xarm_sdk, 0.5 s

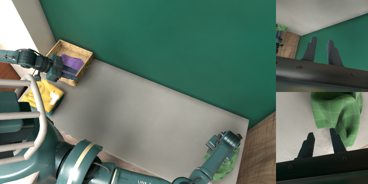R 374 -668 860, -1 -3 -100, -43 -90 3, 36. L 415 60 1022, 38 -65 -66, 86 50 0, 25. Base. Camera -15 -396 1911, 46 15 -88, 39 -92 5
right.set_servo_cartesian([373.6, -667.6, 860.4, 178.3, -0.2, -25.5])
right.set_gripper_position(279)
left.set_servo_cartesian([414.6, 60.1, 1022.4, -179.7, 48.6, 120.4])
left.set_gripper_position(193)
base.move(0.0, 0.0, 0.0)

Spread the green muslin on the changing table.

right.set_servo_cartesian([375.2, -669.7, 849.4, 178.8, -0.7, -44.6])
left.set_servo_cartesian([414.5, 60.0, 1022.4, -179.7, 48.6, 120.4])
